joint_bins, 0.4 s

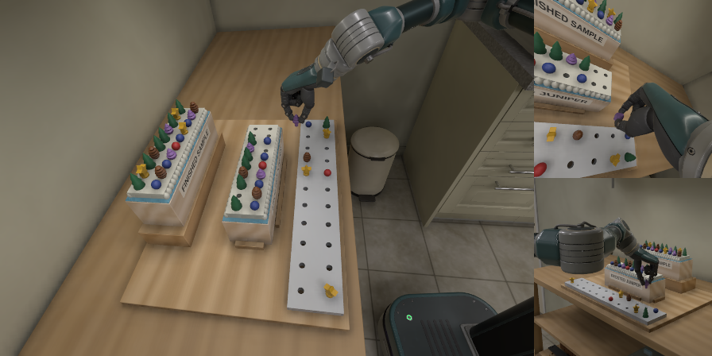R joints 106 83 -107 115 -126 70 -112, 510 -398 117, 5 -3 -100, 87 -49 6, 3, tips 14 34 125, 16 59 126, 7 44 67, -10 41 59, -22 40 54. Torso joints 667. Camera 549 146 518, 7 -66 -75, -100 1 -10

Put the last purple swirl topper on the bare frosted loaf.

149 81 118 102 144 143 146 0 128 128 128 128 128 128 128 128 128 128 128 128 128 128 128 128
